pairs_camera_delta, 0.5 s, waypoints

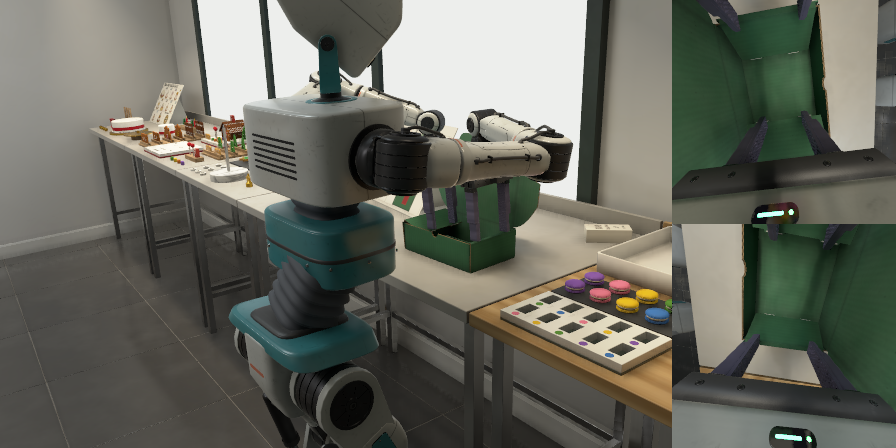R 370 17 1512, 11 97 23, 82 -22 52, 89. L 279 -7 1646, 14 97 19, -82 22 -52, 64. Base. Camera 582, -6 -95 -30

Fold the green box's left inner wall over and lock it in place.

R: position x=+4 y=+18 z=+5 rotation rx=-0.1 ry=+0.1 rz=-0.1 grip=+1 | L: position x=+5 y=-6 z=-6 rotation rx=-1.2 ry=+0.2 rz=-0.5 grip=+1 | base forward=+0 left=+0 turn_left=+0.0
